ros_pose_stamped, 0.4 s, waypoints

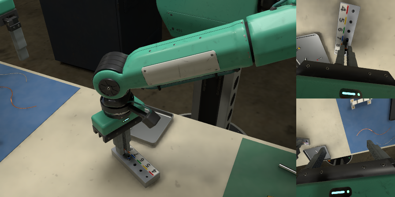R 638 -272 1112, 0 0 -100, 0 -100 0, 110. L 609 13 905, 0 0 -100, 95 -31 0, 7. Camera 971 319 1437, -65 -41 -63, -52 86 -3
right_pose: {position: {x: 0.6382, y: -0.2715, z: 1.1115}, orientation: {x: -1.000, y: 0.001, z: 0.001, w: 0.000}}
right_gripper: {position: 0.1100}
left_pose: {position: {x: 0.6090, y: 0.0126, z: 0.9046}, orientation: {x: 0.809, y: 0.588, z: 0.000, w: 0.002}}
left_gripper: {position: 0.0073}

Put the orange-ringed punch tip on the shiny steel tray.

right_pose: {position: {x: 0.6382, y: -0.2724, z: 1.1117}, orientation: {x: -1.000, y: 0.001, z: 0.001, w: 0.000}}
left_pose: {position: {x: 0.6089, y: 0.0124, z: 0.9319}, orientation: {x: 0.812, y: 0.584, z: 0.000, w: 0.000}}
left_gripper: {position: 0.0002}
